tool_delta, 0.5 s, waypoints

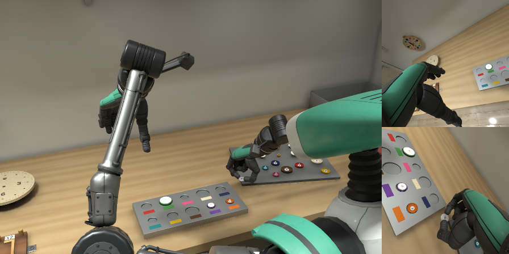R 134 685 1030, -1 100 0, -78 0 62, 5, tips 18 32 106, 18 60 108, 6 43 67, -10 41 60, -22 40 54. L -135 393 770, 0 100 0, 57 0 -82, 96, tips 15 12 123, 21 -106 124, 4 -106 125, -13 -107 122, -28 -104 102. Base. Camera 1578, -1 44 90, 100 3 0

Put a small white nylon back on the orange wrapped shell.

R566498519500500495497t500501499i500496498m500500500r500500500l500500500 L500500500 B500500500
